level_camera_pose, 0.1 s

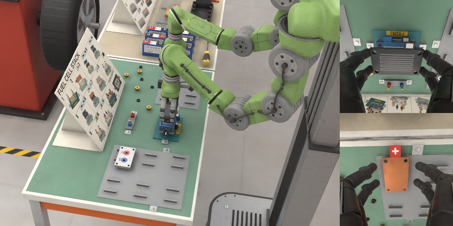R 79 1253 1686, 1 100 0, 99 -1 -15, 69, tips 18 -43 147, 18 43 147, -18 42 147, -18 -43 147. L 57 1198 1332, 0 100 0, -15 0 -99, 91, tips 18 54 147, 18 -53 147, -18 -53 147, -18 54 147. Base. Camera 1296, 3 67 74, 100 -5 0
R520813672501600500599499485069t500500500i500500500m500500500r500500500 L514800583500600500485500401091t500500500i500500500m500500500r500500500 B500500500

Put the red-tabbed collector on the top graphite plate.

R520818671501600500599499485069 L515803583500600500485500401076t500490500i500516500m500517500r500482500
